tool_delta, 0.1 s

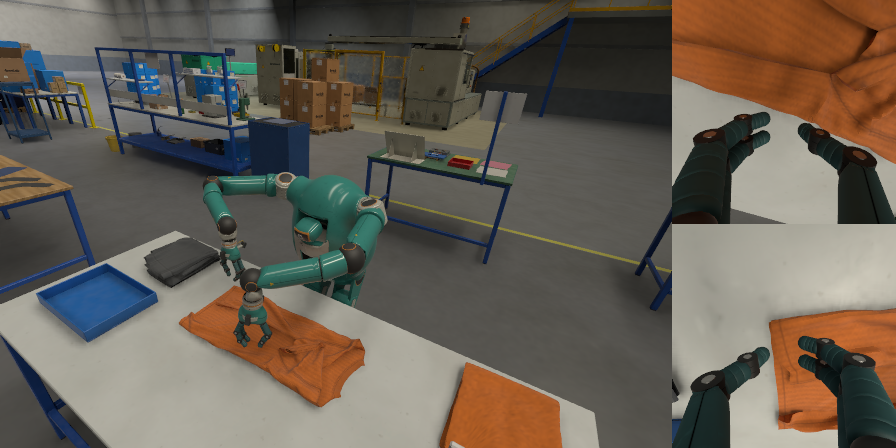R -397 821 1112, 0 100 0, 86 0 -51, 31, tips 0 -25 145, 12 23 146, -12 23 146. L -228 814 751, -5 100 -5, 98 4 -18, 30, tips 0 24 145, 12 -23 147, -12 -23 146. Base. Camera 909, 2 45 89, 100 -5 0

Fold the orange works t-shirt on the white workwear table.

R499504500500500499501t500500500i500500500m500500500 L500500500500500500499t500501500i500500500m500500500 B500499499
